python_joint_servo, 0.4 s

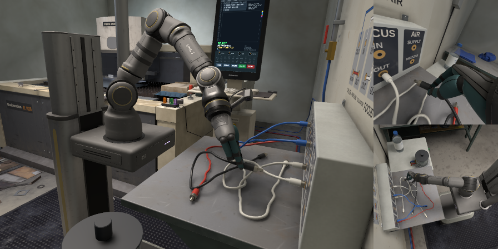R joints -40 27 -60 114 -22 15 99, 528 -175 88, 45 3 -89, 17 -98 5, 0, tips 13 33 105, 14 48 106, 6 38 53. Torso joints 504. Base. Camera 633 -671 318, -41 87 -28, 90 44 3
arm.servo_j([-0.692, 0.475, -1.050, 1.985, -0.387, 0.269, 1.727])
arm.gripper.move(0.000)
arm.move_thumb(0.013, 0.033, 0.105)
arm.move_index(0.014, 0.048, 0.106)
arm.move_middle(0.006, 0.038, 0.053)
torso.move(0.504)
base.move(0.000, 0.000, 0.000)

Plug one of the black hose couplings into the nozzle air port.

arm.servo_j([-0.537, 1.006, -1.054, 1.602, -0.264, 0.362, 1.979])
arm.gripper.move(0.001)
arm.move_thumb(0.014, 0.047, 0.100)
arm.move_index(0.016, 0.032, 0.100)
